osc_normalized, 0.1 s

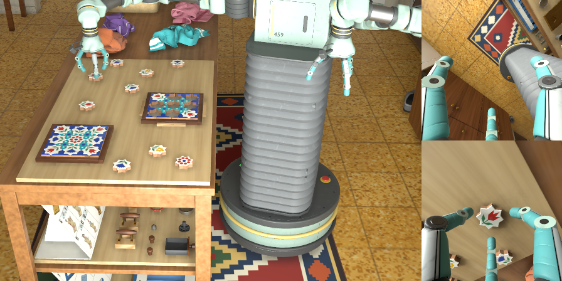R 250 -742 50, 0 0 -100, -83 -56 0, 74, tips 0 -45 147, 39 22 146, -39 22 147. L 425 190 225, 0 0 -100, 0 -100 0, 142, tips 0 82 147, 71 -41 147, -71 -41 147. Base. Camera 2071 231 1018, -81 -22 -54, -27 96 1

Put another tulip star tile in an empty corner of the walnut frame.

[0.000, -0.002, -0.021, 0.001, 0.001, 0.007, -0.02, 0.000, 0.009, 0.000, -0.007, -0.004, 0.003, 0.009, -0.003, 0.000, 0.000, 0.000, 0.000, 0.000, 0.000, 0.000, -1.00, 0.000, 0.000, 0.000, 0.000, 0.000, 0.000, 0.000, 0.000, 0.000, 0.000, 0.000, 0.000]
